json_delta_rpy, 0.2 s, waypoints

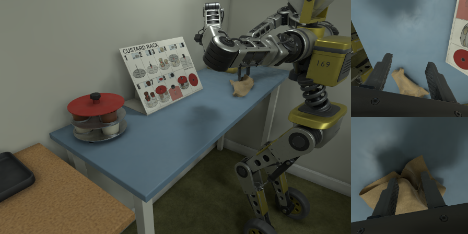R 381 -102 28, -5 -6 -100, -63 -78 8, 36. L 297 298 203, 6 -17 -98, 98 -16 9, 53. Base. Camera -348 1077 463, 66 -59 -46, -66 -75 0

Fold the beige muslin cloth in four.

{"right": {"position": {"x": -0.1, "y": -0.4, "z": 1.7}, "rotation": {"roll": 1.0, "pitch": -0.8, "yaw": -0.1}}, "left": {"position": {"x": 0.0, "y": 0.0, "z": -0.2}}, "base": {"forward": 0.2, "left": 0.0, "turn_left": 0.0}}
